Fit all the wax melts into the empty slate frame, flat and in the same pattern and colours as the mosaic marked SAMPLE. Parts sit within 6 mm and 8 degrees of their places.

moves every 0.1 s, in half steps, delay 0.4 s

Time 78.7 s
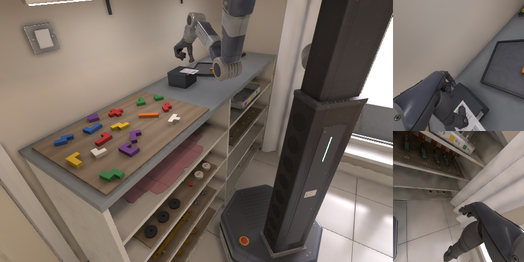C534 R659675499500600500479500598096t515488623i521606624m504606625r487607622l472604602e619568478 L483587542502600500565499424031t516485608i516421608m506457574r490460566l479461559e528569458

L448512407498518501500
L451522408500516500500
L454534409500516500500
L458540409500516500500
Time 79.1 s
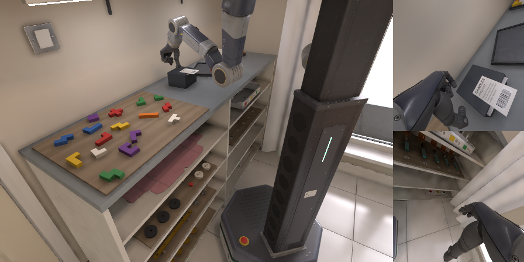C534 R659675499500600500479500598096t515488623i521606624m504606625r487607622l472604602e619568478 L468587523501600501552500415031t516485608i516421608m506457574r490460566l479461559e527571451

L463544420500514500500
L472548438498510501500
L482544458498508501500
L489532472
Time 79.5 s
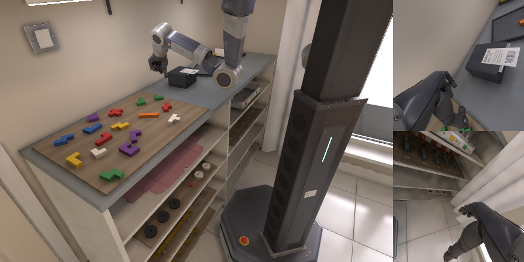C534 R659675499500600500479500598096t515488623i521606624m504606625r487607622l472604602e619568478 L457592503501600500540500408031t516485608i516421608m506457574r490460566l479461559e527572447

L494516483501502502500
L498506492
L501500497
hold
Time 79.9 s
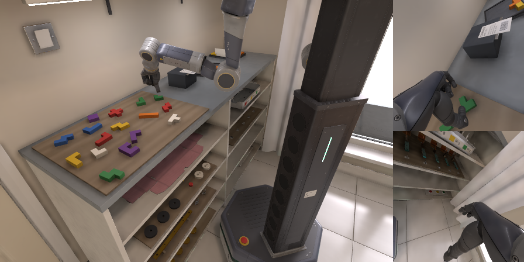C534 R659675499500600500479500598096t515488623i521606624m504606625r487607622l472604602e619568478 L451603489501600500532499405031t516485608i516421608m506457574r490460566l479461559e527572446

hold
hold
hold
L504498498
hold
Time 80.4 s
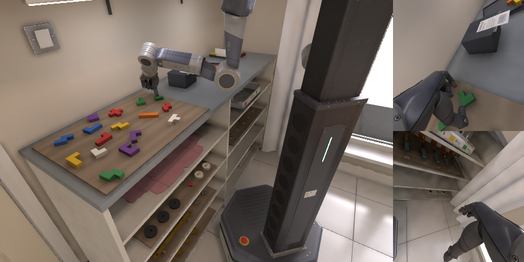C534 R659675499500600500479500598096t515488623i521606624m504606625r487607622l472604602e619568478 L450605487501600500531500405031t516485608i516421608m506457574r490460566l479461559e527572445

L502498499
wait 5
L502510499500496500500
L502522499500492500500
L504526498500492500500
L504524498
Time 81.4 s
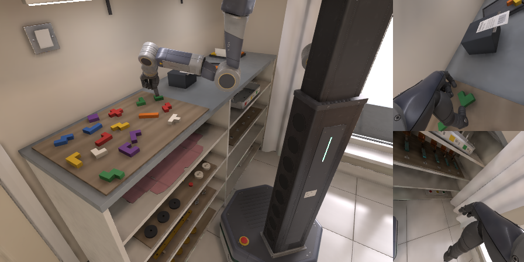C534 R659675499500600500479500598096t515488623i521606624m504606625r487607622l472604602e619568478 L450605487501600500531500405031t516485608i516421608m506457574r490460566l479461559e527572445

L502514499
L499506498
L501502497
hold
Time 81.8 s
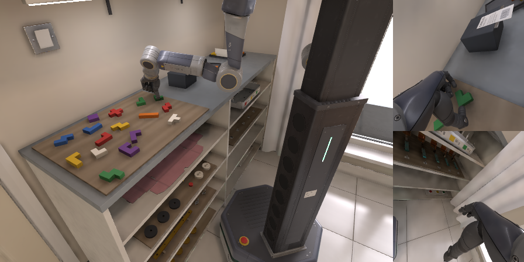C534 R659675499500600500479500598096t515488623i521606624m504606625r487607622l472604602e619568478 L450609487501600500535500406031t516485608i516421608m506457574r490460566l479461559e529572444

hold
hold
Lt500495498i500505499
hold
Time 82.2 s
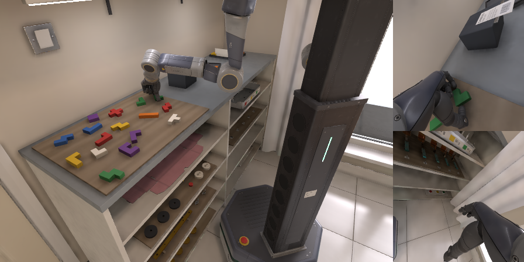C534 R659675499500600500479500598096t515488623i521606624m504606625r487607622l472604602e619568478 L450611487501600500536500407031t516485608i516421608m506457574r490460566l479461559e529572444

hold
Lt501496500i501505500
Li501505500
Li501505500
Lt499500499i500501499
Lt499497499i500504498m500500498r500500498l500500498
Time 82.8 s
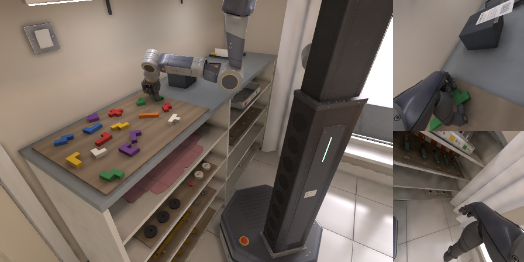C534 R659675499500600500479500598096t515488623i521606624m504606625r487607622l472604602e619568478 L450611487501600500536500407025t516481606i516426608m506457574r490460566l479461559e529572444

Lt500493498i501506497m500500497r500500497l501500497
Lm500500497r500500497
L502492499t501492498i501508498m500500497r500500497l501499497
L502478499m500500497r500500497
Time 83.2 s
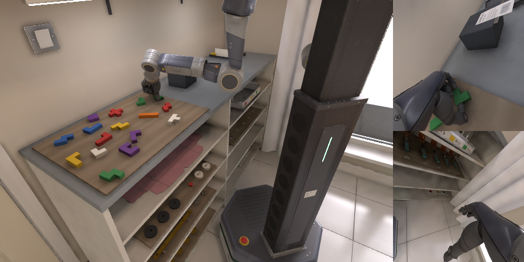C534 R659675499500600500479500598096t515488623i521606624m504606625r487607622l472604602e619568478 L450611487501600500536500407022t517480607i517429608m506457574r490460566l479461559e529572444

L500468500m500500497r500500497l500500498
L499466498m500500497r500500497l500500498
L501474497
Lm500500497r500499497l500499498
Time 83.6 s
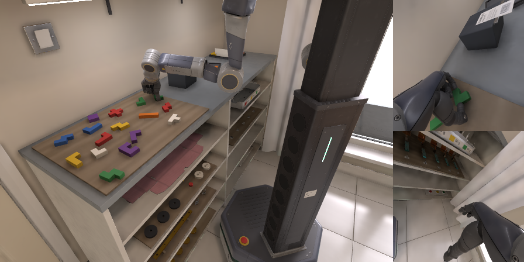C534 R659675499500600500479500598096t515488623i521606624m504606625r487607622l472604602e619568478 L450611487501600500536500407021t516479606i517429607m506457570r490460562l479461556e529572444

hold
hold
L508486507500502500500m500499498r499499499l500499499
L516474519500504500500
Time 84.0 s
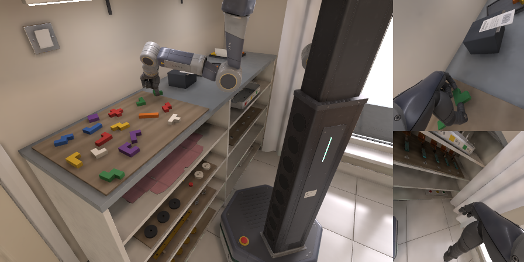C534 R659675499500600500479500598096t515488623i521606624m504606625r487607622l472604602e619568478 L450604487500600500536500407021t517478606i517429608m506457567r490460559l479460554e528572445

L526464534500508500500
L536456547500510500500m500499499r500498499
L548452561499512498500
L556454573499514498500
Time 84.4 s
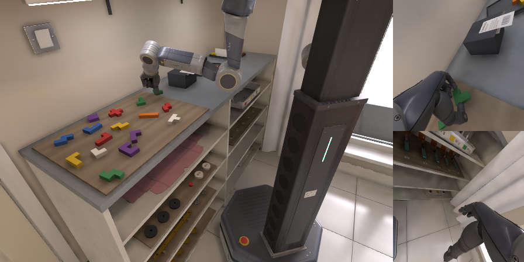C534 R659675499500600500479500598096t515488623i521606624m504606625r487607622l472604602e619568478 L451603488501600500535500406021t517478606i517429608m506456564r490459557l478459552e528572445

L558460578500516500500
L561468579500516500500
L562476581502516499500
L563484583501516497500
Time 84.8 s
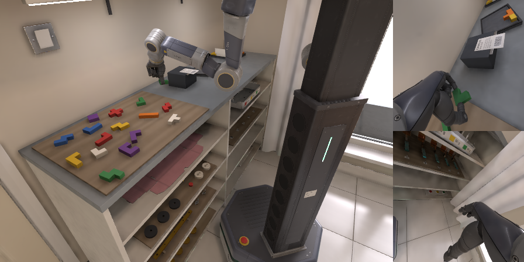C534 R659675499500600500479500598096t515488623i521606624m504606625r487607622l472604602e619568478 L458594498501600499528499404022t517478606i517429608m506455562r490457556l478458551e527572446

L565490584499516498500
L565494584500518500500
L565498584502518499500
L565500584502516499500
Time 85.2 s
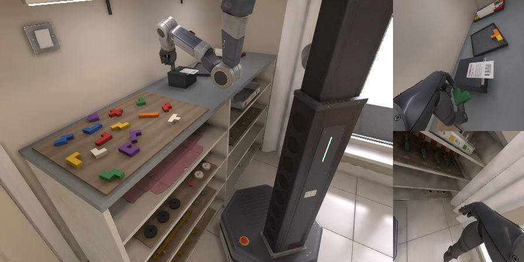C534 R659675499500600500479500598096t515488623i521606624m504606625r487607622l472604602e619568478 L471587517501600499516499401022t517478606i517429608m506455562r490457556l478458551e526571450

L566502581502516499500
L565506579502518499500
L564514580500518500500
L563522579500516500500
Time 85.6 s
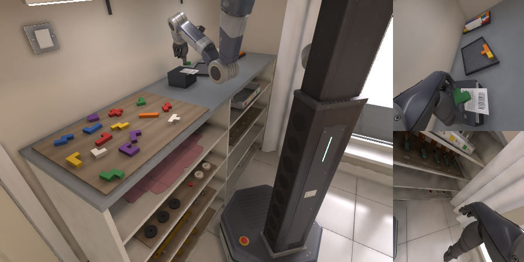C534 R659675499500600500479500598096t515488623i521606624m504606625r487607622l472604602e619568478 L486586536502600498503498400022t517478606i517429608m506455562r490457556l478458551e524569457

L562532577502516499500
L557540572502514499500
L544548554502512499500
L530552534503508501500
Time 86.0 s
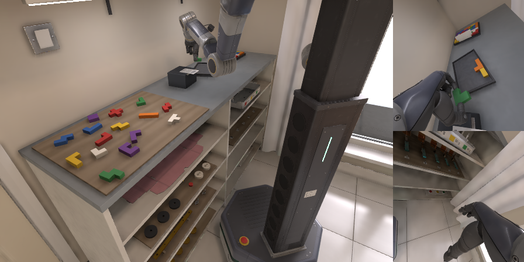C534 R659675499500600500479500598096t515488623i521606624m504606625r487607622l472604602e619568478 L498588553502600498491498400022t517478606i517429608m506455562r490457556l478458551e523566466

L519544520503504501500
L510530511502502499500
L504514503
L500502500
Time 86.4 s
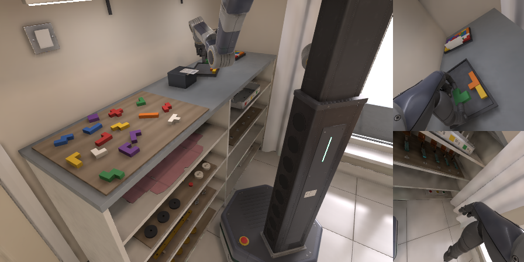C534 R659675499500600500479500598096t515488623i521606624m504606625r487607622l472604602e619568478 L512597571502600497478497402022t517478606i517429608m506455562r490457556l478458551e523561475

hold
hold
hold
hold
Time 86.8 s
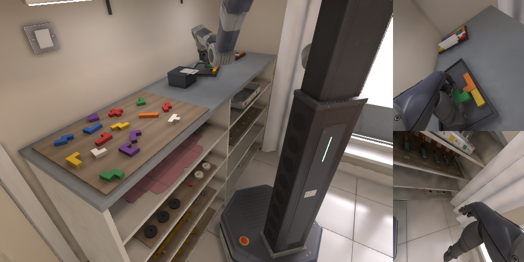C534 R659675499500600500479500598096t515488623i521606624m504606625r487607622l472604602e619568478 L515604574502600497476498403022t517478606i517429608m506455562r490457556l478458551e524561477

hold
L498498496
hold
hold
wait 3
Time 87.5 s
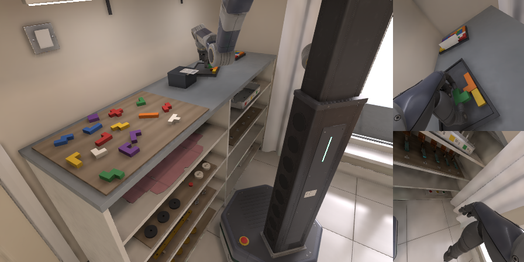C534 R659675499500600500479500598096t515488623i521606624m504606625r487607622l472604602e619568478 L515604574502600498476498403022t517478606i517429608m506455562r490457556l478458551e524561476

hold
L501504497501502502500
L501508497
L501508497
L501506497
L501508497
L501508497
L502508499
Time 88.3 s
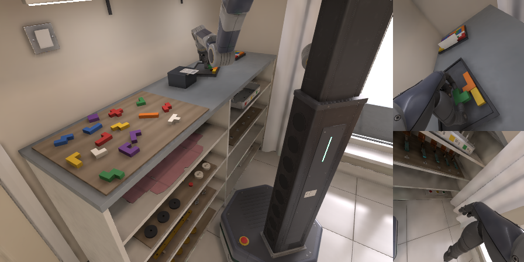C534 R659675499500600500479500598096t515488623i521606624m504606625r487607622l472604602e619568478 L515606574501600498475498403022t517478606i517429608m506455562r490457556l478458551e524561476

L504508500
L504508500
L502508499
L501506497
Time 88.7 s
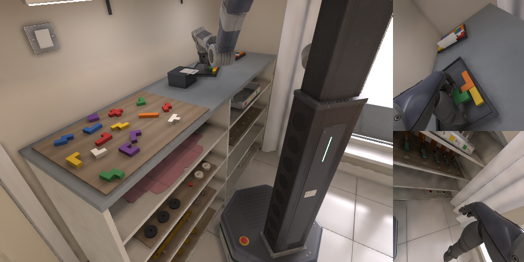C534 R659675499500600500479500598096t515488623i521606624m504606625r487607622l472604602e619568478 L515608574502600498476498403022t517478606i517429608m506455562r490457556l478458551e524561476

L501504497
hold
hold
hold
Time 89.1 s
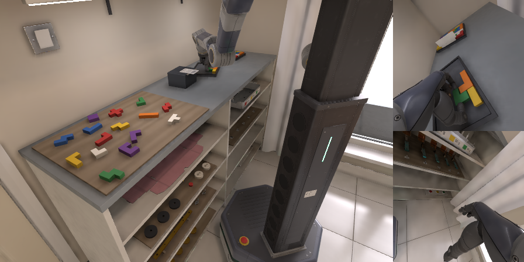C534 R659675499500600500479500598096t515488623i521606624m504606625r487607622l472604602e619568478 L516610575502600498476498403022t517478606i517429608m506455562r490457556l478458551e524561476

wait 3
Lt500496499i501504499
Lt500501500i500501500
Lt500502500i500499500
Lt500503500i500497500
Lt498503500i499496500
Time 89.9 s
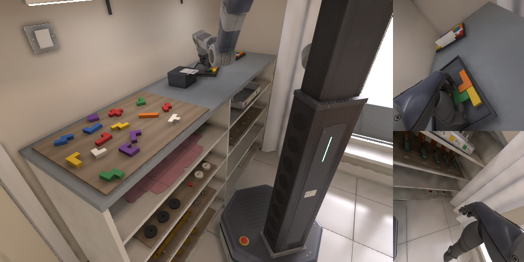C534 R659675499500600500479500598096t515488623i521606624m504606625r487607622l472604602e619568478 L516610574502600498476498403022t517478606i517429608m506455562r490457556l478458551e524561476

Lt499504501i499494500m500501503r500501502l500501502
Lm500501506r500500504l500501504
Lt501502500i500498500m500500507r500501504l500501503
Lm500500506r500503504l501502503
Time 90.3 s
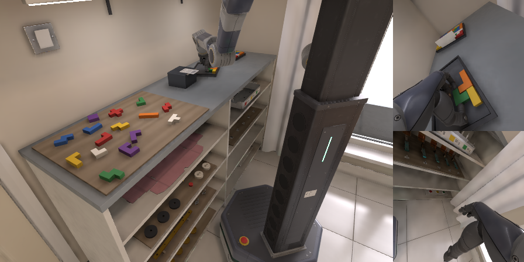C534 R659675499500600500479500598096t515488623i521606624m504606625r487607622l472604602e619568478 L516610574502600498476498403025t517481607i517427608m506455562r490457556l478458551e524561476

Lm500500505r500503504l501502503
Lm500501504r500501505l501501504
Lt499500500
Lm500500502r500500502
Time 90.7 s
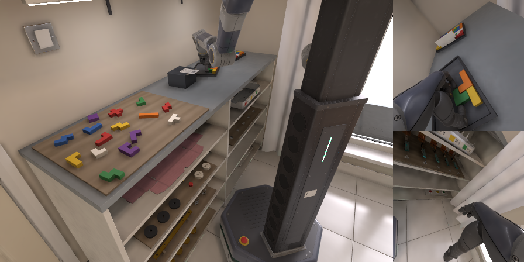C534 R659675499500600500479500598096t515488623i521606624m504606625r487607622l472604602e619568478 L516610574502600498476498403031t516484607i516422608m506456569r490458560l478460555e524561476

Lm500500501r500500501l500500501
Lr500500501
L499490498i500499500
L498474496
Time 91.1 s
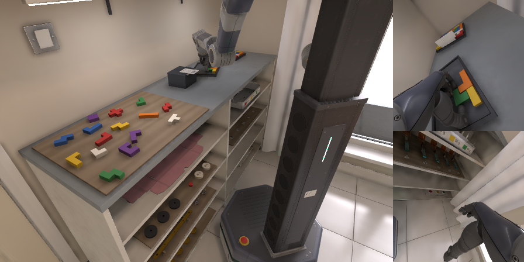C534 R659675499500600500479500598096t515488623i521606624m504606625r487607622l472604602e619568478 L516610574502600498476498403030t516484607i516422608m506456574r490460565l479461559e524561476

L491454491500496500500
L481438480500494500500
L463432465500490500500t500501501
L443436448500486500500
L432448438500484500500
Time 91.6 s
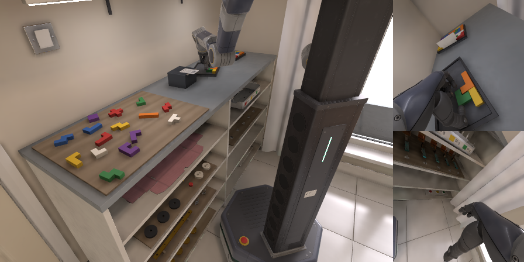C534 R659675499500600500479500598096t515488623i521606624m504606625r487607622l472604602e619568478 L515606574501600498476498403031t516484607i516421608m506456574r490460566l479461560e524561476

L425460432500482500500
L422472427500480500500
L420484423498478501500
L420494423498478501500
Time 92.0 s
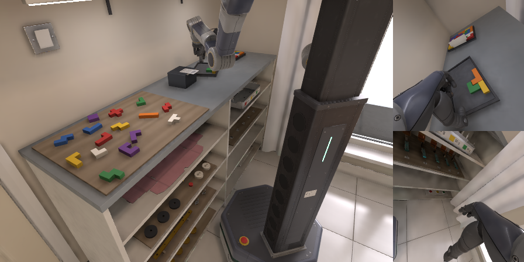C534 R659675499500600500479500598096t515488623i521606624m504606625r487607622l472604602e619568478 L506592565501600499485499401031t516485608i516421608m506456574r490460566l479461560e523563472

L420498423500480500500
L422500422500480500500
L424500421498478501500
L423500420498478501500
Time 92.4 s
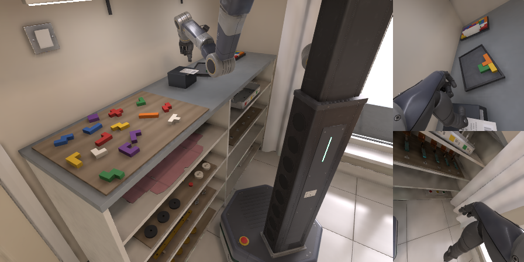C534 R659675499500600500479500598096t515488623i521606624m504606625r487607622l472604602e619568478 L491587551501600499499499400032t516485608i516421608m506456574r490460566l479461560e522566464

L425500419500478500500
L428504420500478500500
L431516418498480501500
L434528419499480503500
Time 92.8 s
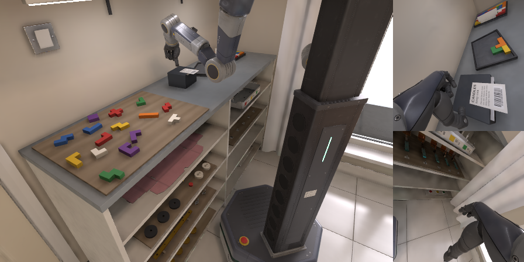C534 R659675499500600500479500598096t515488623i521606624m504606625r487607622l472604602e619568478 L471587532501600499517499402032t516485608i516421608m506456574r490460566l479461560e521568458

L436536422501480502500
L436538420500480500500
L437534417500480500500
L438524414501480502500
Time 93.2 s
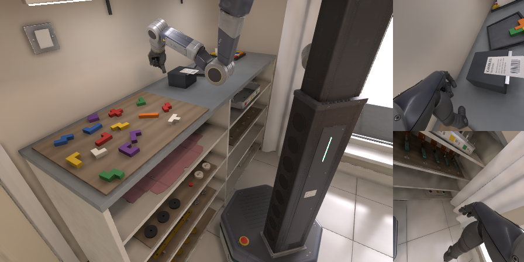C534 R659675499500600500479500598096t515488623i521606624m504606625r487607622l472604602e619568478 L457589516502600500531499405032t516485608i516421608m506456574r490460566l479461560e520569454

L437510413499478503500
L438502410498478501500
L440500409498478501500
L440498409501478502500
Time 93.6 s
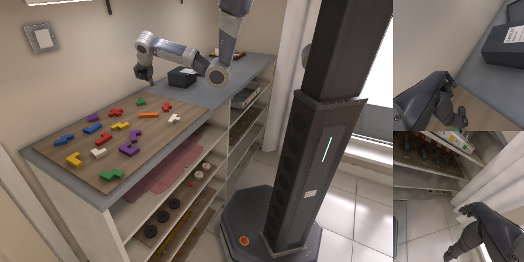C534 R659675499500600500479500598096t515488623i521606624m504606625r487607622l472604602e619568478 L440598496502600500547500412032t516485608i516421608m506456574r490460566l479461560e520570451

L443498405501478502500
L445498405498478501500
L446500406498478501500
L447500406498478501500
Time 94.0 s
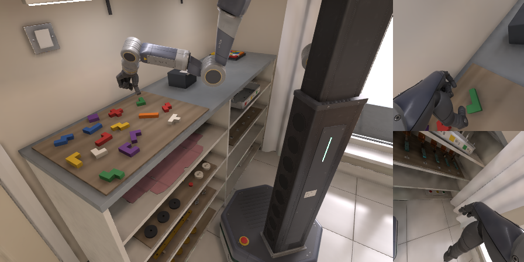C534 R659675499500600500479500598096t515488623i521606624m504606625r487607622l472604602e619568478 L426599475501600500562500421032t516485608i516421608m506456574r490460566l479461560e514569451

L447502406501478502500
L448504403501478502500
L451508404498478501500
L454512411498480501500
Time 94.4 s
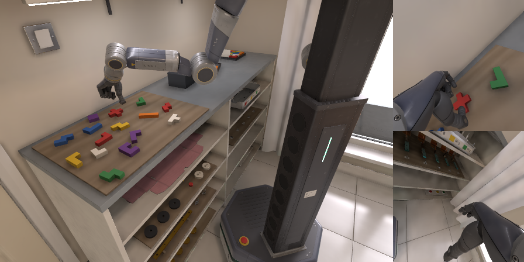C534 R659675499500600500479500598096t515488623i521606624m504606625r487607622l472604602e619568478 L414599454501600500574500433032t516485608i516421608m506456574r490460566l479461560e505565450

L461516425499484503500
L472516442499488503500
L483512461498492501500
L491506478498494501500
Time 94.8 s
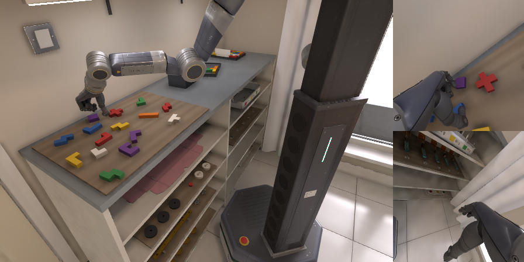C534 R659675499500600500479500598096t515488623i521606624m504606625r487607622l472604602e619568478 L402601433501600501584500446032t516485608i516421608m506456574r490460566l479461560e493560445

L498502492
hold
hold
hold
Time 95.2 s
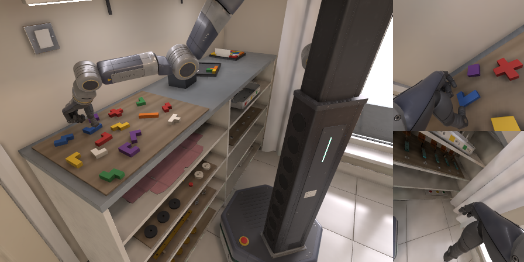C534 R659675499500600500479500598096t515488623i521606624m504606625r487607622l472604602e619568478 L396605422500600500589500453032t516485608i516421608m506456574r490460566l479461560e487556440

hold
hold
L504498500
hold
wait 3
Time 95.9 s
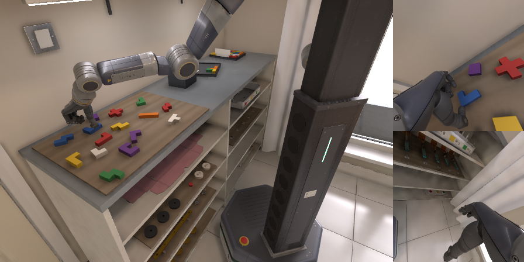C534 R659675499500600500479500598096t515488623i521606624m504606625r487607622l472604602e619568478 L396605421500600500589500454032t516485608i516421608m506456574r490460566l479461560e487556439

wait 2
L501508497
L499520498500502500500
L499524498
L502522499
L504514498
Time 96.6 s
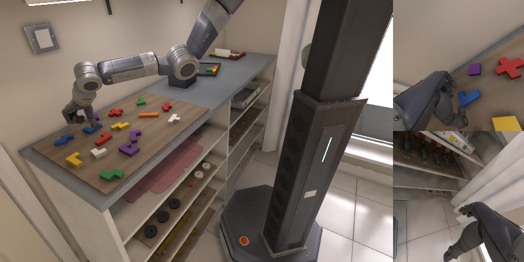C534 R659675499500600500479500598096t515488623i521606624m504606625r487607622l472604602e619568478 L396605422500600500589500454032t516485608i516421608m506456574r490460566l479461560e487556440

L504506498
hold
hold
L502498499
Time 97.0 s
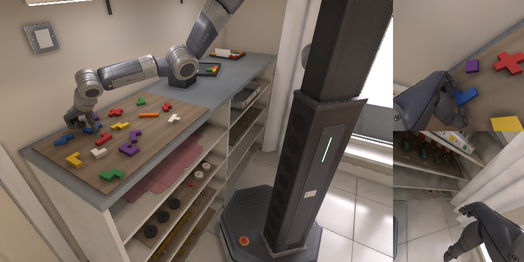C534 R659675499500600500479500598096t515488623i521606624m504606625r487607622l472604602e619568478 L396611422500600500589500453032t516485608i516421608m506456574r490460566l479461560e486556439

hold
Lt500497499i500504500
Lt501495499i501505500
hold
Lt501496499i501505500
Lt500496500i500505500
Lt500497500i500505500
